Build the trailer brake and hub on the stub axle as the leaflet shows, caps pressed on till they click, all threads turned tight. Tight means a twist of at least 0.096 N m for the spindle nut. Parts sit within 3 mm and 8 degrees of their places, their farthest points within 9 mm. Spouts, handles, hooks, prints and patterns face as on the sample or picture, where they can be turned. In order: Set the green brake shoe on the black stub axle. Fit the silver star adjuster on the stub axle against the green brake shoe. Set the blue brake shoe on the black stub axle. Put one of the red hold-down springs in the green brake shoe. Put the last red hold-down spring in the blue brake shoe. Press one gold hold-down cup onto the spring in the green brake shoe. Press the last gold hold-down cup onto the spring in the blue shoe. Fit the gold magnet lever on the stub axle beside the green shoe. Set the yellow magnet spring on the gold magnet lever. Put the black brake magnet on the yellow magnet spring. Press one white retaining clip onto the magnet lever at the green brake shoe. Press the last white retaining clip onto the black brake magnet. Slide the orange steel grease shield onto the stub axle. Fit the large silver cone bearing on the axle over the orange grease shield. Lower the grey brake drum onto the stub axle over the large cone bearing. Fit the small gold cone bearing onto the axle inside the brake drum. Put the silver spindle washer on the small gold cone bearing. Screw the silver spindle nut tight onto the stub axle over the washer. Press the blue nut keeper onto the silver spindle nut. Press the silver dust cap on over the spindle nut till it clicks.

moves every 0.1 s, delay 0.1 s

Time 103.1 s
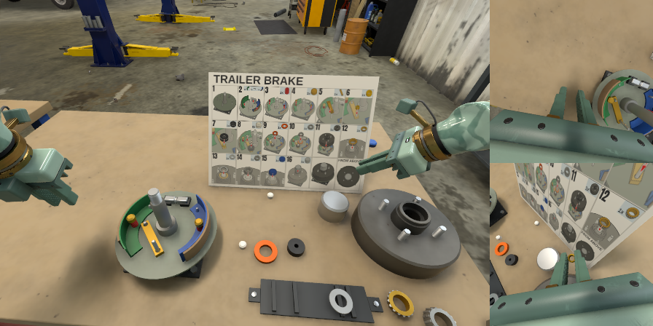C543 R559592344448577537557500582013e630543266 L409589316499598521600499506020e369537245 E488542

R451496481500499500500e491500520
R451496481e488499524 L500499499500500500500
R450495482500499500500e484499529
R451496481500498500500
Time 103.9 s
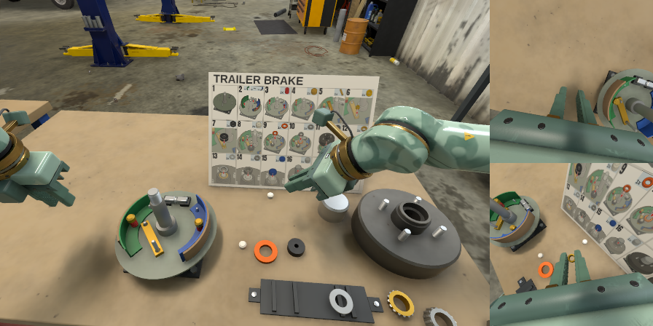C543 R517589328446577534553500585013e616544288 L408590316499598521600500504020e368537245 E488542

R451498479500494500500e462498533 L500500500
R451499479500494500500
R451499478500494500500
R452500478500494500500
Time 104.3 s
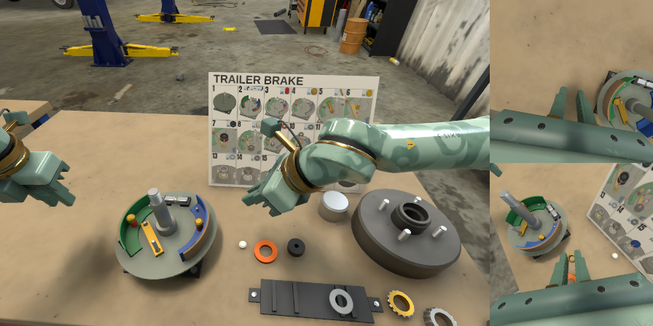C543 R495588319444577529546500589013e599544303 L408590317499598521600500504020e369537245 E488542

R452501479500495500500
R451501479500495501500e448500517
R452501479500495501500
R455502480501495500500
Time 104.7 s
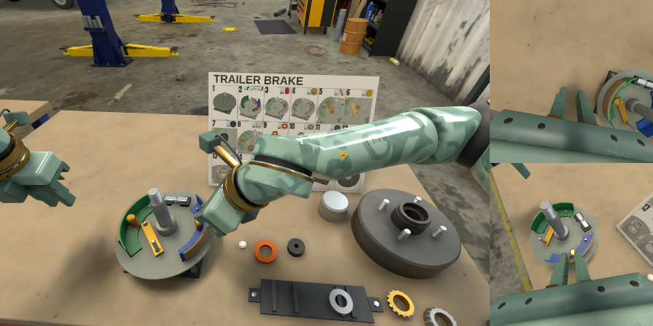C543 R473589309442577524539500592013e576545312 L408590317499598521600500504020e369537245 E488542

R459502482501496500500
R470501486500497501500
R481500491
R492500496
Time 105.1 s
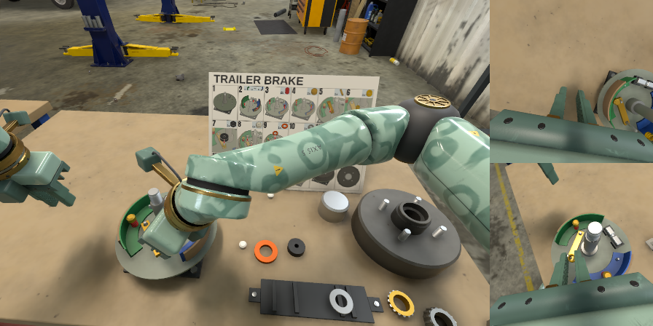C543 R455590301440577521533500594013e555546315 L408590317499598521600500504020e369537245 E488542

R498500499
hold
hold
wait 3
R501504499
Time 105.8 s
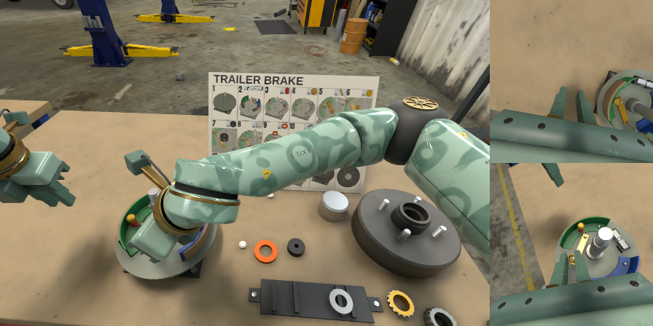C543 R453590300440577521533500594013e555547314 L408590317499598521600500504020e369537245 E488542

R502509499
R502511499
R501511500
R500515500
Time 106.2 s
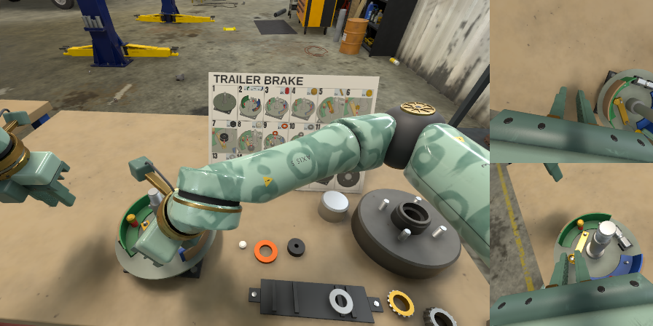C543 R454594300440577521533500595013e555550314 L408590317499598521600500504020e369537245 E488542

R500519499
R501517499
R501511499
R500505500
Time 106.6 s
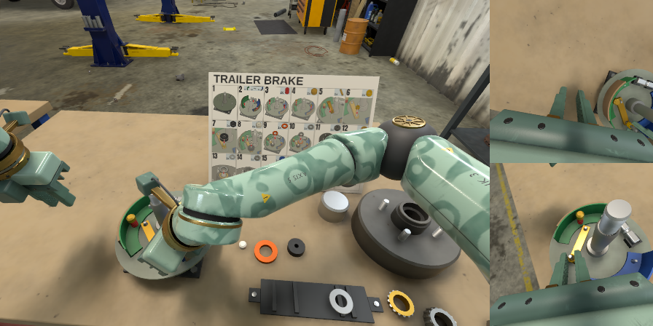C543 R454601300440577521533500594013e555555314 L408590317499598521600500504020e369537245 E488542

hold
hold
R500500499500500500510
R500499499500500499507
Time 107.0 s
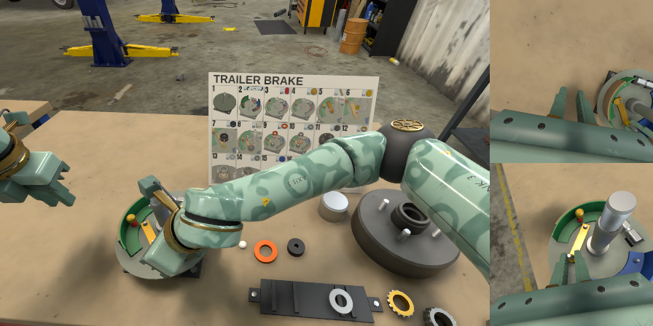C543 R454602300439577521533500594016e555555314 L408590317499598521600500504020e369537245 E488542

R500492500500499499500
R501483500500498499500
R506475500500497498500e505477503
R512471501499494497500
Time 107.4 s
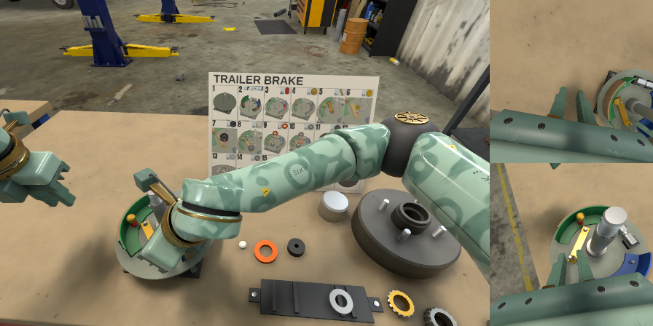C543 R455595300441578519530500595020e556549314 L408590317499598521600500504020e369537245 E488542

R526481503498492495500
R541496505498492494531
R550505505498491494500
R553510505498490494500
